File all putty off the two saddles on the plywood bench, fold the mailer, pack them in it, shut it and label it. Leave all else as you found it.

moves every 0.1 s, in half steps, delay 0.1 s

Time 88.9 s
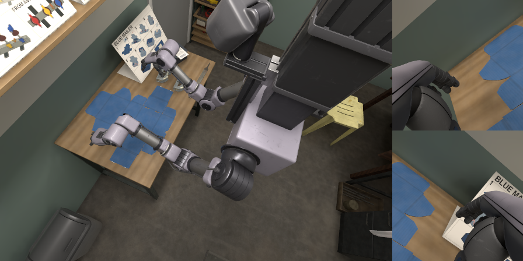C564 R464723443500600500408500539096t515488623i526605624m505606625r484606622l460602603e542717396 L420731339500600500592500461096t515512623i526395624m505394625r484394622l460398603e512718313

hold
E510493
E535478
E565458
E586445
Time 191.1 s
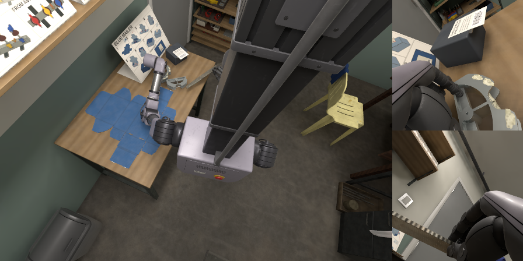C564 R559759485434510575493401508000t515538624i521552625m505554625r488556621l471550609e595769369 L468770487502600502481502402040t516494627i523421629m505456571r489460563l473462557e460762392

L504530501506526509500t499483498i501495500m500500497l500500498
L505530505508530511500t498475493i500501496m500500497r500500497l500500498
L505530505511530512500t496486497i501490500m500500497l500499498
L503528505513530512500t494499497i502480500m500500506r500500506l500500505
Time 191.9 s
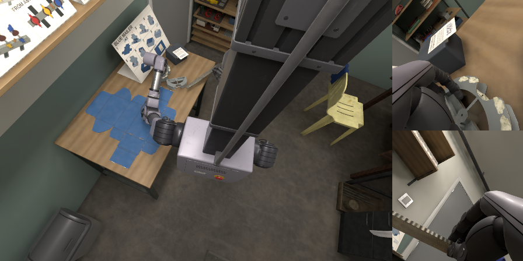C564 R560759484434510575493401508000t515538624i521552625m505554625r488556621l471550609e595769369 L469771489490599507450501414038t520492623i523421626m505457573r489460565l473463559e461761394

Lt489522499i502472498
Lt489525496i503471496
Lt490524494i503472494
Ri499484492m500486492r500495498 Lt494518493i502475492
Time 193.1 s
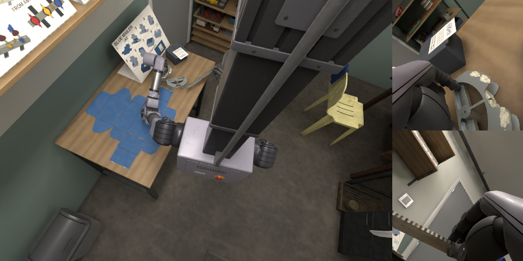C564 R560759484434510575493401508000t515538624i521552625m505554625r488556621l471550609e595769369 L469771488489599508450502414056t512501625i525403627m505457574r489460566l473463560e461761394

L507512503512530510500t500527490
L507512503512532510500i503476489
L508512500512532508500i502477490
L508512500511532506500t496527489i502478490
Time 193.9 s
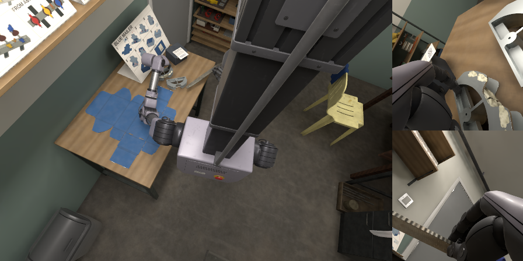C564 R560759484434510575493401508000t515538624i521552625m505554625r488556621l471550609e595769369 L472770491486595529418505443058t516507624i524411625m505457574r489460566l473463560e458760393

L504510499509524504500t496519492i503472494
Li503470493
Li503470492
Li503469491
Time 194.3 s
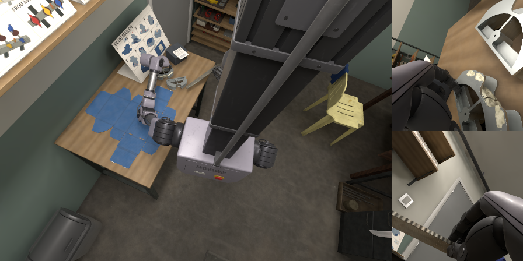C564 R559759484434510575493401508000t515538624i521552625m505554625r488556621l471550609e595769369 L473770491488592536410506456056t514505625i525409625m505457574r489460566l473463560e456759392

Lt498521492i503468490
Li504467489
Lt499521492i503466487
L515512501502506502500t500521493
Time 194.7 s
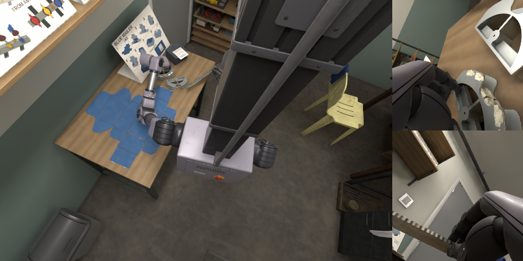C564 R559759484434510575493401508000t515538624i521552625m505554625r488556621l471550609e595769369 L473770491488592537410505456055t514503625i525407627m505457574r489460566l473463560e456759392

L533512503506516501500t500521493i503466485
L546512503508522500500t501522494i504467485
L549512502508524500500t502521494
L551512502508524500500t503521494
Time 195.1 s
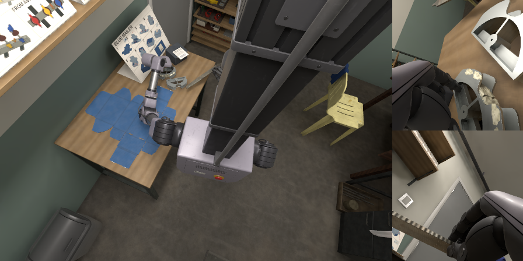C564 R559759484434510575493401508000t515538624i521552625m505554625r488556621l471550609e595769369 L478770492490591541406505465054t513499625i525404627m505457574r489460566l473463560e459760393

L549512502508524498500t503520494i503470486
L550512504507520496500t504520495i503472487
L552510506t504519495i503473488
L557510507501504496500i503474488
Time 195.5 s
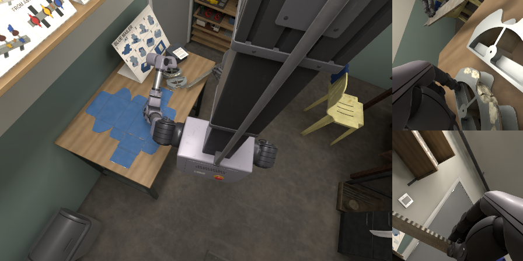C564 R559759484434510575493401508000t515538624i521552625m505554625r488556621l471550609e595769369 L487770493495588547402504482053t514498625i525403627m505457574r489460566l473463560e465761396

L557510509501504496500t505520495i503476489
L553510510i502477490
L553510508501502496500i502479490
L553512508t505520496i502480491
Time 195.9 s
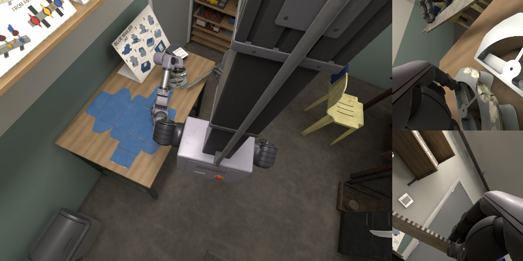C564 R559759484434510575493401508000t515538624i521552625m505554625r488556621l471550609e595769369 L498770495497588547401504485053t515498625i525403627m505457574r489460566l473463560e476761399

L555512507499502496500i502482491
L555512507499504496500i502483491
L555512507t503517495i502483491
L553512501495498495500t502516495i502480493
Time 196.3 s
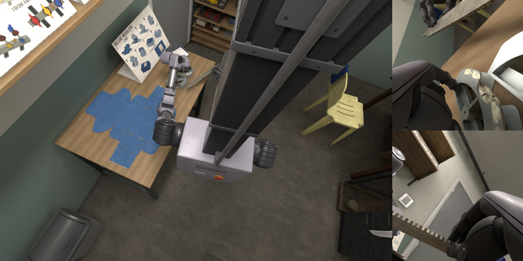C564 R559759484434510575493401508000t515538624i521552625m505554625r488556621l471550609e595769369 L509770497498588548401504487055t517502625i525408625m505457574r489460566l473463560e485760401

L550512496485490495500i502478495
L547510490479486496500t502514496i502476495
L545512489476484495500i502475495
L546512486476484493500i503474494
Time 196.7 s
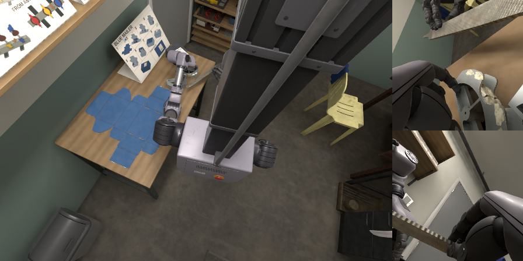C564 R559759484434510575493401508000t515538624i521552625m505554625r488556621l471550609e595769369 L519770497496592539402504481055t517503624i525408624m505457574r489460566l473463560e495758403

L546512486476484493500i503473493
L536510488480486494500i503473492
Li503472491
L507510494497498496500
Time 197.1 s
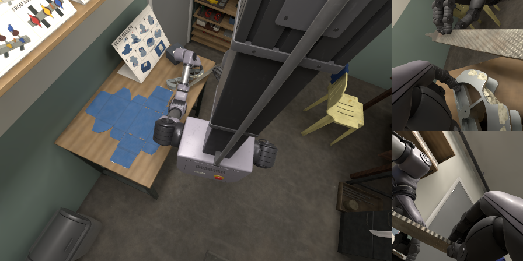C564 R559759484434510575493401508000t515538624i521552625m505554625r488556621l471550609e595769369 L527770495495597524405503469054t516501624i525405626m505457574r489460566l473463560e503754405

hold
hold
L510512490494486493500
L517512482488472492500i503474490
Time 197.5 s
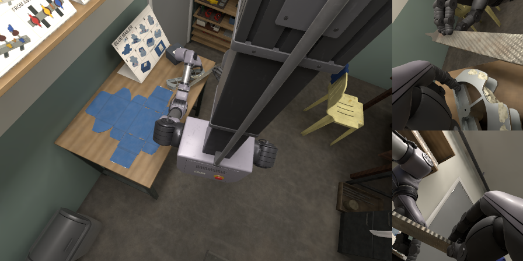C564 R559759484434510575493401508000t515538624i521552625m505554625r488556621l471550609e595769369 L527770494495597522405502468054t516500624i525403626m505457574r489460566l473463560e503754405

L520512478486468491500
L518512476486468491500i503475489
L516512476488468490500t503519496
L516512476487468488500
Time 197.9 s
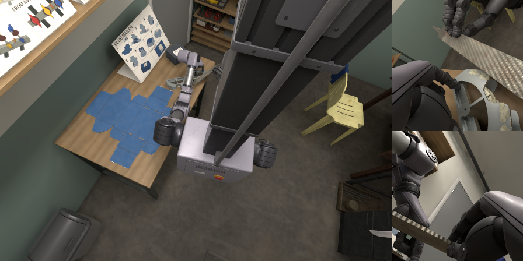C564 R560759484434510575493401508000t515538624i521552625m505554625r488556621l471550609e595769369 L530771491495599512414502448054t515498624i525401626m505457574r489460566l473463560e507756402

L515512474487468488500
L517512474489468488500t505520496
L512512481494480489500i502479490
Li502481491
